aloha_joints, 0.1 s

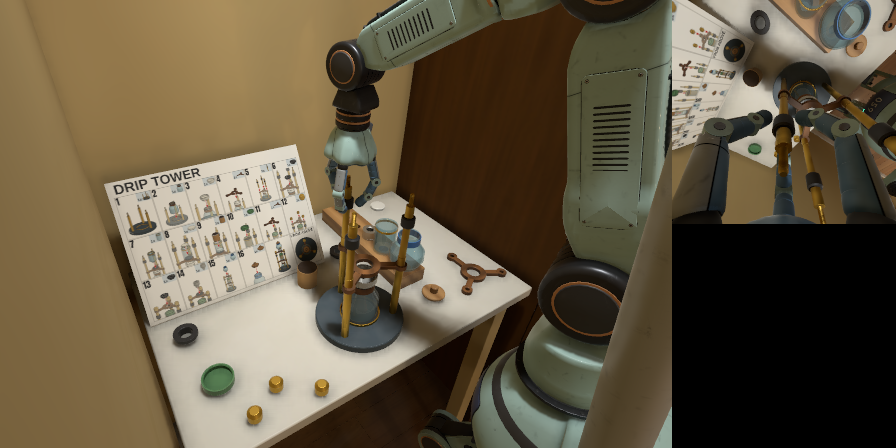R joints 3 1 111 1 58 -169, 386 -16 260, 0 0 -100, -97 24 0, 31, tips 0 -24 146, 20 12 147, -21 12 147. Torso joints 217. Base. Camera 15 539 659, 48 -67 -56, -80 -60 4
[0.044, 0.016, 1.933, 0.014, 1.018, -2.946, 0.22, 0.000, -0.024, 0.146, 0.020, 0.012, 0.147, -0.021, 0.012, 0.147, 0.217, 0.000, 0.000, 0.000]

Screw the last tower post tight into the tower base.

[0.045, 0.016, 1.933, 0.014, 1.018, -2.902, 0.15, 0.000, -0.020, 0.146, 0.016, 0.009, 0.147, -0.016, 0.010, 0.147, 0.217, 0.000, 0.000, 0.000]
